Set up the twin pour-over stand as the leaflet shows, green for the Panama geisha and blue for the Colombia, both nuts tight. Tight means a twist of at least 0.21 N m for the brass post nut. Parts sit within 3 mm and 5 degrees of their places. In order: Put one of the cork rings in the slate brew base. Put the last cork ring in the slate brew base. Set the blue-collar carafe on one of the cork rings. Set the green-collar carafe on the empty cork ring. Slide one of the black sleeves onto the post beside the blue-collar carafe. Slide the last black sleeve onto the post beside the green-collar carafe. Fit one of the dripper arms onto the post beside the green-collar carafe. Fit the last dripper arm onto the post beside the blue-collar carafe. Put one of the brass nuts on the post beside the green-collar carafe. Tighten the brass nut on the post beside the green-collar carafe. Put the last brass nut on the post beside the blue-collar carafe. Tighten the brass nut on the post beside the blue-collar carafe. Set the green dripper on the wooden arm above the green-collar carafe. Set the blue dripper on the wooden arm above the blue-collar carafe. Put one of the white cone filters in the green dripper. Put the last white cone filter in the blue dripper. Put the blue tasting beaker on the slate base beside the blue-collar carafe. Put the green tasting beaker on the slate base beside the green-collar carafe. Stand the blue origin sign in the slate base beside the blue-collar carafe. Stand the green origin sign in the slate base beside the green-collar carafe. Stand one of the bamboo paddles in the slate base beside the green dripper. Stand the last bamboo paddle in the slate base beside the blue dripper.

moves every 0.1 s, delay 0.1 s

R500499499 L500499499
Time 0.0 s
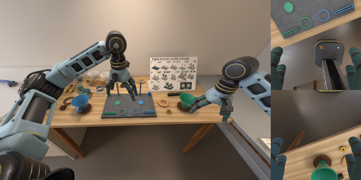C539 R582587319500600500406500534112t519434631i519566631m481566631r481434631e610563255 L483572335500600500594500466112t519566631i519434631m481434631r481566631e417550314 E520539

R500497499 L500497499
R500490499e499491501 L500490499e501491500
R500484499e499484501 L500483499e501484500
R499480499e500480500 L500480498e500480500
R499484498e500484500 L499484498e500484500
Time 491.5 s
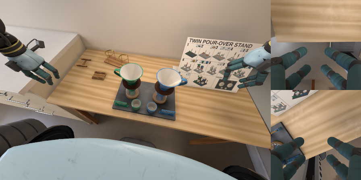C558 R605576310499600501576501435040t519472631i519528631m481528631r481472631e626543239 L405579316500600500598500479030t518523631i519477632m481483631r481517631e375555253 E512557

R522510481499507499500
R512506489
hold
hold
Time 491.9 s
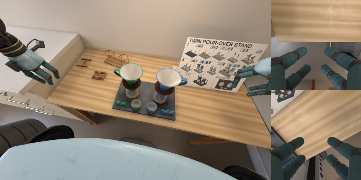C558 R611578306500600501572501431040t519472631i519528631m481528631r481472631e627544234 L405579316500600500598500479030t518523631i519477632m481483631r481517631e375555253 E512557

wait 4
R499499500
hold
hold
hold
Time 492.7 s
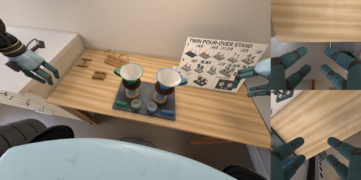C558 R611578305500600500572500431040t519472631i519528631m481528631r481472631e627544233 L405579316500600500598500479030t518523631i519477632m481483631r481517631e375555253 E512557

hold
hold
hold
hold
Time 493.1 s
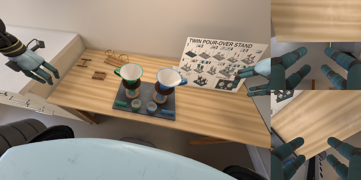C558 R611578306500600500572500431040t519472631i519528631m481528631r481472631e627544233 L405579316500600500598500479030t518523631i519477632m481483631r481517631e375555253 E512557

hold
hold
hold
hold
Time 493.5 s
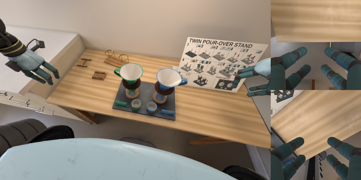C558 R611578306500600500572500431040t519472631i519528631m481528631r481472631e627544233 L405579316500600500598500479030t518523631i519477632m481483631r481517631e375555253 E512557

done
